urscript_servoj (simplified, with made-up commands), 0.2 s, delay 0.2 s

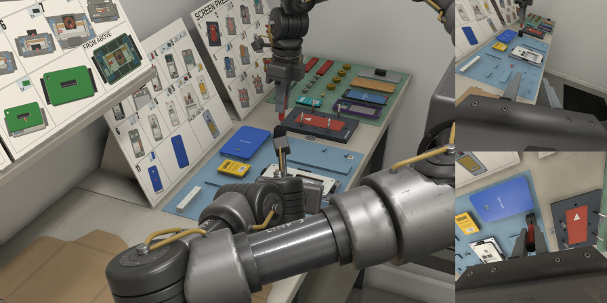R joints 111 45 -126 91 -69 14 -44, 547 -410 94, 0 1 -100, -4 -100 -1, 14. L joints 73 43 -97 142 -17 -29 -103, 359 9 144, 20 -88 -44, -98 -22 0, 40. Torso joints 703. Base. Camera 17 1048 823, 36 -79 -49, -90 -43 4
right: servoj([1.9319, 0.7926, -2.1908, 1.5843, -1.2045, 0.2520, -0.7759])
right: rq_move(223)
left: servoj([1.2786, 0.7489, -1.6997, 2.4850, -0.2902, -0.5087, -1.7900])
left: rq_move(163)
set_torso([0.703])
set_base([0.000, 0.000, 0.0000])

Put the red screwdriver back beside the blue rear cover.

right: servoj([1.9033, 0.7938, -2.1905, 1.5815, -1.1837, 0.2329, -0.7747])
right: rq_move(188)
